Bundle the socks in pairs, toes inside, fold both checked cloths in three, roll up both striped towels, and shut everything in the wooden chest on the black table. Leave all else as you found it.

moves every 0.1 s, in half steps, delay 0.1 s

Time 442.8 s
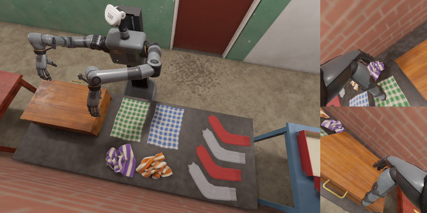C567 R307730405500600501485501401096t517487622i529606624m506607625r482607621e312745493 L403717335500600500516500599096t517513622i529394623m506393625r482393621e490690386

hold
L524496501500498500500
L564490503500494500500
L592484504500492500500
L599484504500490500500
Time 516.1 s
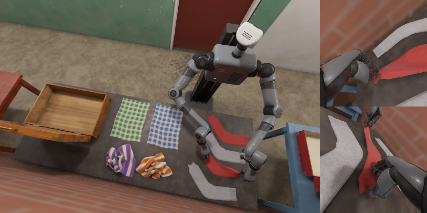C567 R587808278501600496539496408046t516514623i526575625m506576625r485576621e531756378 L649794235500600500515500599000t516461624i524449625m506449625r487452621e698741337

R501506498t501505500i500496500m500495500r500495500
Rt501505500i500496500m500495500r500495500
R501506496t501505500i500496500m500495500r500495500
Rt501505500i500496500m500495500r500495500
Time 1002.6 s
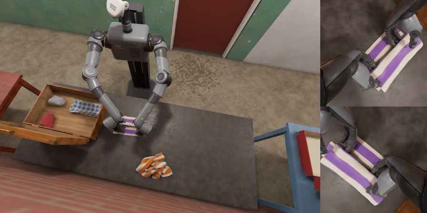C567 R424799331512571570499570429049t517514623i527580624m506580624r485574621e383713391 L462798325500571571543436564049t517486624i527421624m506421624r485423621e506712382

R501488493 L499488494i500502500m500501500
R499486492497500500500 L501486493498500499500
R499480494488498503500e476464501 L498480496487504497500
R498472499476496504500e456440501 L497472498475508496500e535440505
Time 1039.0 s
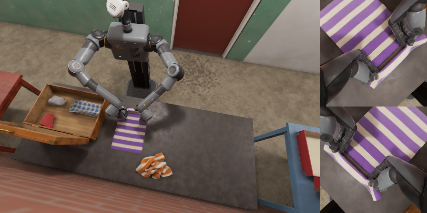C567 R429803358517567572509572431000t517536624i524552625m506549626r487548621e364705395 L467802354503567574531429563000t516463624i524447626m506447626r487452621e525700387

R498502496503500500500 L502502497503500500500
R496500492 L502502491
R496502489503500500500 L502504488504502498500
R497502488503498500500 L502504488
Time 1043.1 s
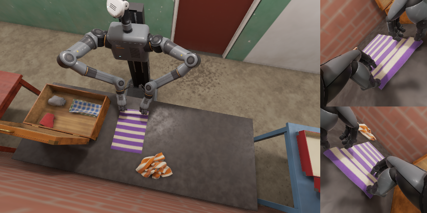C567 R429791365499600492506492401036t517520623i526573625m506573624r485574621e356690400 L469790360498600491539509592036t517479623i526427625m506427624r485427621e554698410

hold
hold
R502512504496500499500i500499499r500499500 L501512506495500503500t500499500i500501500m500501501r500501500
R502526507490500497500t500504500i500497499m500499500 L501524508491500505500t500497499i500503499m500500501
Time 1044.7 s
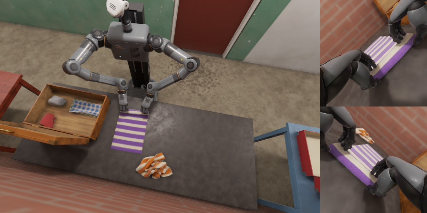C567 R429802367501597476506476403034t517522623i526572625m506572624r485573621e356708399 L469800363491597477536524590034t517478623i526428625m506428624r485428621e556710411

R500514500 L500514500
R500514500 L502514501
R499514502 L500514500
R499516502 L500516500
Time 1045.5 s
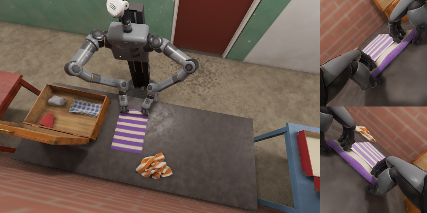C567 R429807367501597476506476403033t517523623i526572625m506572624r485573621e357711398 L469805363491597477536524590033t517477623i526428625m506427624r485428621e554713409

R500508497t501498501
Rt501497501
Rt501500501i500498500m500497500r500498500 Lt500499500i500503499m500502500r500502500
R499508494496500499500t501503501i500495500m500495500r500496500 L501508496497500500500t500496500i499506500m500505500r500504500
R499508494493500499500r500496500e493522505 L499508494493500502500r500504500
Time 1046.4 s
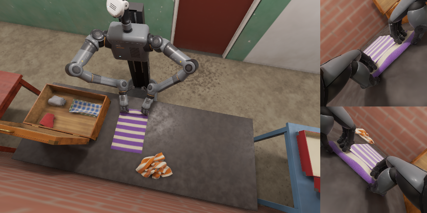C567 R430807366502596470506470405020t517528623i525565625m506565624r486567621e355716399 L469805362489595472536531588020t516472623i525436625m506434625r486434621e554715410

R499508489t500503500i500495500m500495500r500496500 L497506490t500497500i499506499m500505500r500504500
R499508489499500502500t500504500i500495500m500495500r500496500 L497506490t500497500i499507499m500505500r500504500
R497508490i500495500m500495500r500496500 L499506492m500505500r500504500
Rt500504500i500495500m500495500r500496500 L499506492t500497500i500505500m500505500r500504500
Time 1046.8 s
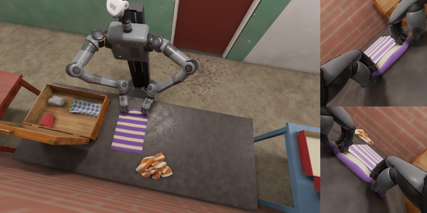C567 R430807365502595469506469405011t517532623i525559625m506559625r486562621e356716399 L468805361488595471535531588011t516468623i524443625m506440625r486439621e554715409

R498506493t500504500i499494500m500495500r500496500 L499506494t500496500i500505500m500505500r500504500
Rt500505500i499494500m500494500r500496500 Li500505500m500506499r500504500
Rt500506500i499493500m500494500r500496500 Lt500495500i499506499m500506499r500504500
Rt500502499i499492498m500494499r500496500 Lt500494500i499506499m500507499r500504500
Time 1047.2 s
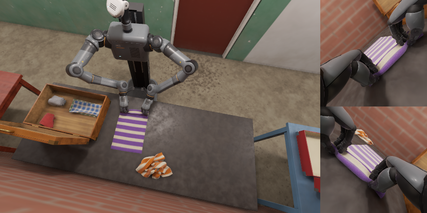C567 R430807364502595469506469405006t517533624i524555626m506555626r487557621e356716399 L468805360488595471535531588006t517467624i524447625m506443625r487443621e554715409

Rt500511497m500495498r501493500 Lt500498499i500504499m500502499r500505500
Rt502528489i499484493m500490495r501492500 Lt502482494i499511496m500507497r501507500
Rt505543480i498478489m500487493 Lt504466485i498520491m500512494
R497508500t506546475i498476487m500487492 Lt506455477i498525487m500515493
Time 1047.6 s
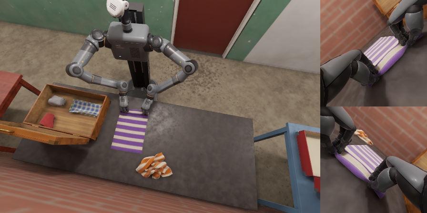C567 R430807364502595469506469405002t517533625i524550625m506552625r487550621e356716399 L468805360488595471535531588003t517467624i524451624m506446625r487449621e554715409

Ri498475487m500487493
Ri498473486 Lm500514493
Rt506543476 Lt506457476i498526486
Lt506457476m500515492
R497508500503500500500 L502504497503500500500
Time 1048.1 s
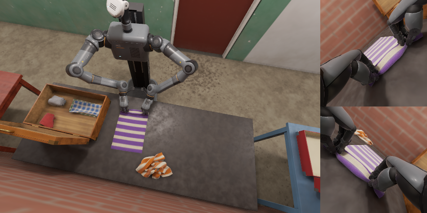C567 R430807364502595468506468405000t517536624i524552626m506551625r487549621e356716399 L468805360488595471535531588000t517465624i524450625m506446625r487452621e554715409

R495498496514500498500 L502496494512500497500
R495488491527500496500 L502488488525498494500
R496484486531500496500 L502486484531498494500
R495484483531500496500e490450503 L499484482529500495500
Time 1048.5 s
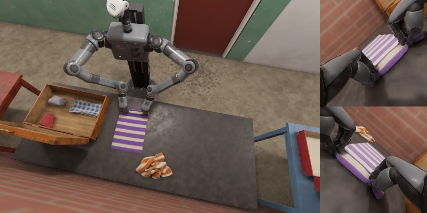C567 R429805363504598483505483402000t517536624i524552625m506551625r487548621e353710400 L468803359491599485536517592000t517464624i524450625m506447625r487452621e553710407

R493482479532500495500 L497482478529500495500
R494484475532500495500 L497484475532500495500
R491486473531500496500 L497486472532500495500
R491488470531498496500 L498488468531500494500
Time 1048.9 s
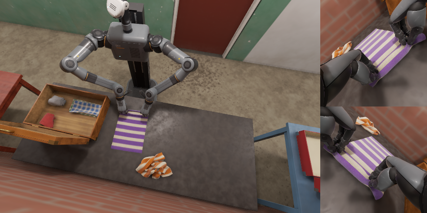C567 R429802359507600506504506400000t517536624i524552625m506551625r487548621e352701401 L468800354494599508536494593000t517464624i524450625m506448625r487452621e548699402

R492490468531498496500e523456493 L497490465531500494500
R493494467531500496500e532456489 L497494465531498494500e443456465
R492498465531500496500e538462487 L499496463528498494500e439466467
R492498465531500496500 L497498465529500495500e439478467
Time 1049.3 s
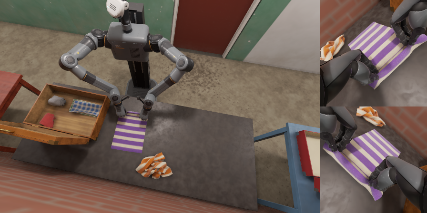C567 R428801352511595528505528404000t517536624i524552625m506551624r487548621e358693399 L467799348497595530536473589000t517465624i524450625m506448625r487452621e536690395

R492500468531500496500 L497500465529500492500
R492502468531500496500 L496502469531500494500
R492506471529500495500 L497506472531500494500
R494508475531500496500i498473486 L500514477533500493500
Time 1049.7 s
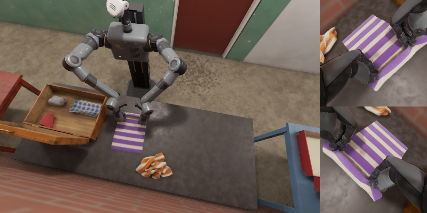C567 R427800346514586548506548412000t516536624i524551625m506550624r487548621e365694396 L466799341501587550534453581000t517465624i524450625m506448625r487452621e525691388

R495512478532498495500 L499514479531500494500
R497514482532498495500t507544476 L500516484531500494500
R496514489531500496500 L502516488531500494500
R495514493529500495500 L502516491529500495500
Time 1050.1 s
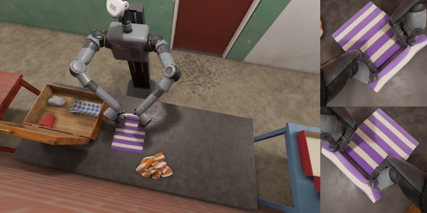C567 R426803343517573567508566426000t516536624i524551625m506550624r487548621e370707393 L465801338503573568532435568000t516465624i524450625m506448625r487452621e517703384

R497510498518498497500 L500514500518500497500
L503506500507500498500
hold
L505500504
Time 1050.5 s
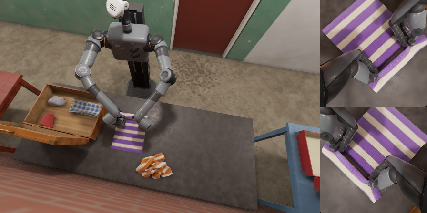C567 R426804343518567572510572431000t516536624i524551625m506550624r487548621e373711393 L465802337504567574532429563000t516465624i524450625m506448625r487452621e513707383

hold
hold
hold
hold
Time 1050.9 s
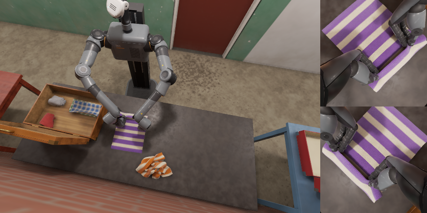C567 R426804343518567572510572431000t516536624i524551625m506550624r487548621e373711393 L465802338504567574532429563000t516465624i524450625m506448625r487452621e513707383

hold
hold
Lt507457477
R498496499t506538481i498479489m500492495r500503501 L504500498t506463482i498521489m500509494r500497501
R497494498t502516493i500499498m500505499r499509500 L504496498t503484493i500501498m500496498r499488501
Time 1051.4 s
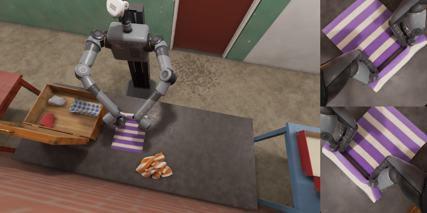C567 R426804343518567572510572431000t516536624i524551625m506550624r487548621e373711393 L465802338504567574532429563000t516465624i524450625m506448625r487452621e513707383

R497492498t501491499i501515501m500520501r498519501 L504494498t501508500i501484501m500487500r498478501
R497492498t500483500i502520500m500517500r498520500 L504494498t501516500i502480500m500484500r498483500
R498490496t500480500i502521499m500519500r499513500 L502492497t500520500i502478499m500481500r499491499
R499488494t500488500i501513499m500509500r499509499 L499488494t500512500i501488499m500489500r499493499
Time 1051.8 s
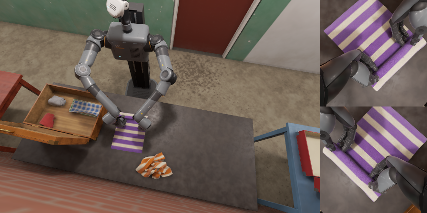C567 R426802342517567572510572431029t517523624i526569625m506568624r486568621e372711393 L465800337504567574532429563029t517476624i526431625m506431624r486432621e514707383

R499486494t500497500i500504500 L499488494t500504500i500496499m500495500
R501486493i500499500e507490498 L499488494i500501500e492492497
R501488493 L498488493t500499500
R499488494499500502500 L498486493498500499500t500499500m500501500
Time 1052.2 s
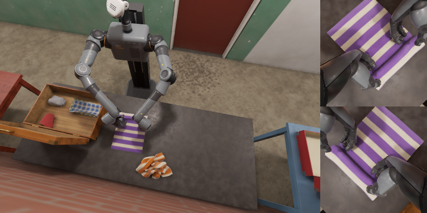C567 R426799340517567572510572431037t517520624i526573625m506574624r485573621e373709392 L465798335504567574531429563037t517480623i526427624m506426624r485427621e512705383

R498484496490498503500 L500484497490502500500
R500480497481496505500 L500480500480504499500
R502478501477496507500 L499480502476506501500
R502478504475496509500 L499478502473506502500
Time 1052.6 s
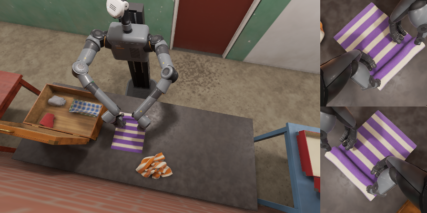C567 R426796339513575564509564424037t517520624i526573625m506574624r485573621e370702393 L465794335506576565533437570036t517480623i526427624m506427624r485427621e517699384

R500480503475496509500 L502480501474506500500
R500482503475496509500e493448509 L500480503476506501500
R501484511474498507500e493442512 L501484511473504502500e523452519
R504486521471500505500e492440517 L505486519471500505500e527446524
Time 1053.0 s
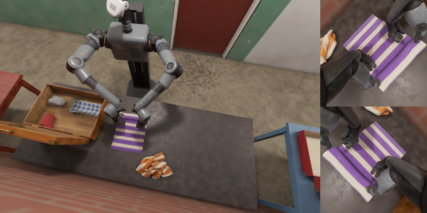C567 R426792340507587549508549413037t517520624i526573625m506574624r485573621e368691395 L465791335508587549536452580036t517480623i526427624m506427624r485427621e522689388

R502486527469500504500 L506488525469500506500e529450528
R502486530471500505500 L506490528471500505500e539470528
R503488528471500505500 L505490529471500505500e553496529
R504490527471500505500 L504492527471500505500e566520532
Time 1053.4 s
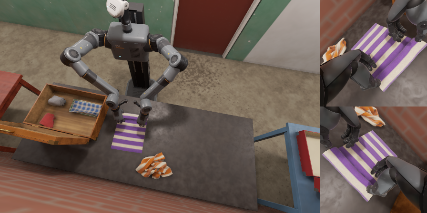C567 R426790345504596529507528404037t517520624i526573625m506574624r485573621e366680399 L466788340505596528538472588036t517480623i526427624m506427624r485427621e531682394

R504496527471500505500 L504498527472500506500e568538531
R504500527472500503500 L506502525473500504500e557540528
R502502527473502502500 L507504523473500504500
R501504524475502503500 L505504522473500504500
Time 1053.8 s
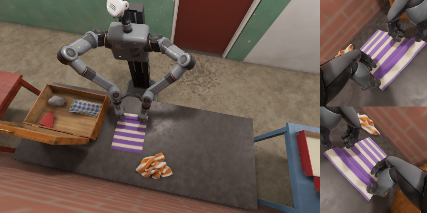C567 R427789351501600508506508400037t517520624i526573625m506574624r485573621e360682401 L467788345502600508539492592036t517480623i526427624m506427624r485427621e543690400

R503504522475500503500 L505504522473500504500
R504504524475500503500e492520497 L507504523475500503500
R503502515483500502500 L506502512485500503500
R501500506 L503502502
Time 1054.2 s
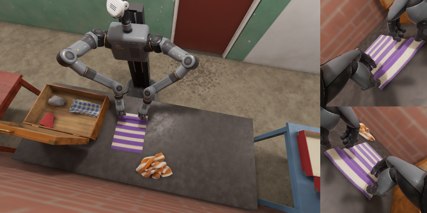C567 R427790355499600491506491401037t517520624i526573625m506574624r485573621e359686400 L468788349499600492539508592036t517480623i526427624m506427624r485427621e550697405

hold
hold
R500514503494500498500t500501500r500499500 L502514504493498502500i500499500m500499500r500501500
R501528506487500497500i500499500m500499500 L503528510485498506500t500496500i500502500m500501500
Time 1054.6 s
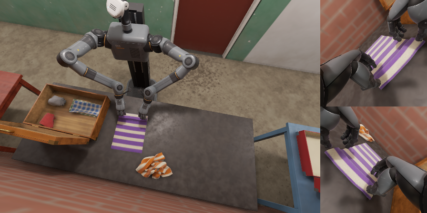C567 R427791355499599489506489401037t517521624i526573625m506574624r485573621e358688400 L468789349498599490538510592036t517480623i526427624m506427624r485427621e551699406

R502536507484500498500 L503536512484498508500t500499500i500501500
R503536505481500498500e495556491 L501534511485500509500t500495499i500503500
R501536506481500498500m500499500e488564496 L501534511485500509500t500501500i500500501
R499534507484500498500e491560498 L501532511485498509500
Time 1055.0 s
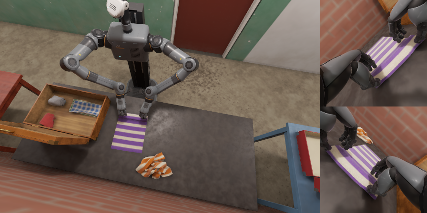C567 R428798356501597477506477403035t517521624i526572625m506573624r485572621e357700398 L468797351492597478537523590031t517476623i526429625m506428624r485428621e553708407

R501520506 L501520508491500505500i500499500
R502506501496500499500 L500506503496500502500
hold
hold
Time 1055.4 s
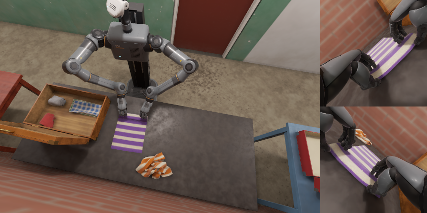C567 R428801356501596472506472404035t517521624i526572625m506572624r485572621e357704398 L468799352490596474535528589033t517478623i526428625m506428624r485428621e554711408

R500506500 L500506500
R500512500 L500512500
R502516501 L500516500
R502514501e495522503 L500516500
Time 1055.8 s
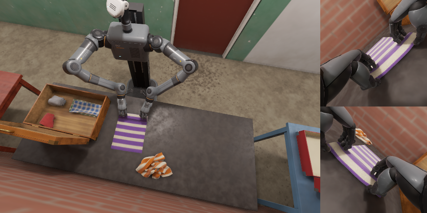C567 R428803356501596472506472404035t517521624i526572625m506572624r485572621e357706398 L468801352490596474536528589034t517478623i526428625m506428624r485428621e553713408

R500514500e487528507 L500514500
R497514500e491526505 L500514500
R499514502 L500514500
R500514500 L500514500e494506495
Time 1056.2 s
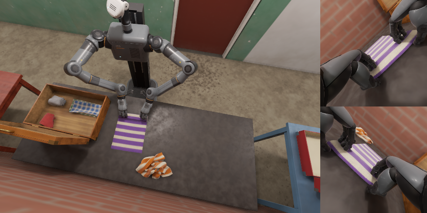C567 R428806356501596472506472404035t517521624i526572625m506572624r485572621e356711399 L468805352490596474535528589034t517478623i526428625m506428624r485428621e553715407

Le495502496
Lm500500501
hold
hold
